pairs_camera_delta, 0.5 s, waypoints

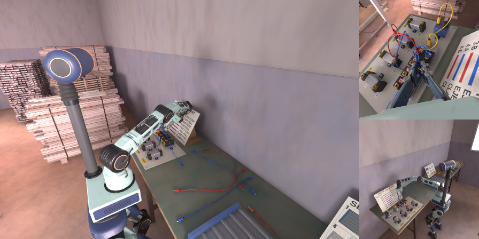R -106 73 1432, -60 63 50, 28 -42 86, 12. Base. Camera 818, -2 -90 -43

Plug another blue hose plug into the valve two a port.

position x=+0 y=+12 z=+5 rotation rx=+0.4 ry=-0.4 rz=+0.7 grip=-12 | base forward=+0 left=+0 turn_left=+0.0
